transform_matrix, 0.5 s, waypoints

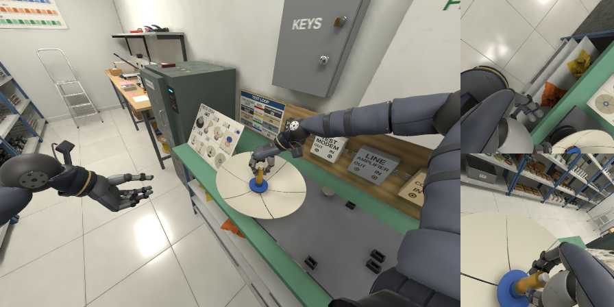R 525 -277 1033, -1 -1 -100, 45 89 -1, 17, tips 15 31 124, 25 63 125, 6 62 125, -10 40 59, -21 40 53. L 505 120 1112, 24 -92 -31, -7 -33 94, 41, tips 15 -19 125, 23 -75 126, 7 -75 125, -10 -40 66, -21 -39 60. Base. Camera 132 -26 1470, 76 -24 -61, -30 -95 0
right matrix: -0.894 0.448 -0.007 0.525 0.448 0.894 -0.005 -0.277 0.004 -0.008 -1.000 1.033; gripper: 0.017; thumb: 0.015 0.031 0.124; index: 0.025 0.063 0.125; middle: 0.006 0.062 0.125; ring: -0.010 0.040 0.059; little: -0.021 0.040 0.053
left matrix: 0.968 -0.065 0.244 0.505 0.209 -0.332 -0.920 0.120 0.141 0.941 -0.308 1.112; gripper: 0.041; thumb: 0.015 -0.019 0.125; index: 0.023 -0.075 0.126; middle: 0.007 -0.075 0.125; ring: -0.010 -0.040 0.066; little: -0.021 -0.039 0.060
base: 0.000 0.000 0.000

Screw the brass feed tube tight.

right matrix: -0.412 0.911 0.000 0.525 0.911 0.412 0.007 -0.276 0.006 0.003 -1.000 1.033; gripper: 0.003; thumb: 0.017 0.048 0.118; index: 0.023 0.053 0.122; middle: 0.006 0.052 0.122; ring: -0.010 0.042 0.056; little: -0.021 0.041 0.052
left matrix: 0.968 -0.063 0.244 0.505 0.210 -0.334 -0.919 0.121 0.139 0.941 -0.310 1.112; thumb: 0.015 -0.018 0.125; ring: -0.010 -0.040 0.065; little: -0.021 -0.039 0.059
